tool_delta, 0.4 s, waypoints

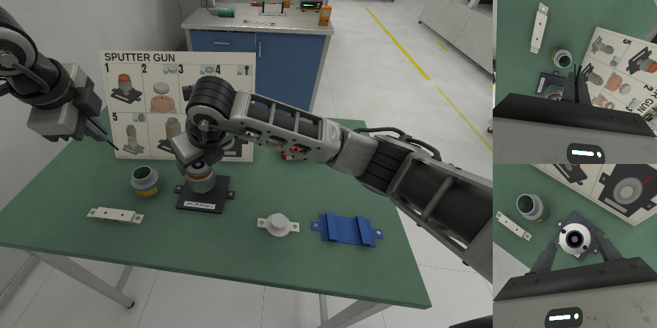R -107 368 353, -27 91 32, 76 -1 65, 74. L -284 279 341, -4 93 37, -7 -37 93, 3. Base. Head -12 47. Camera 499, 0 73 68, 100 0 0

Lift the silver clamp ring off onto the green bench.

R499499510500500500500 L500500500500500500497 B500500500
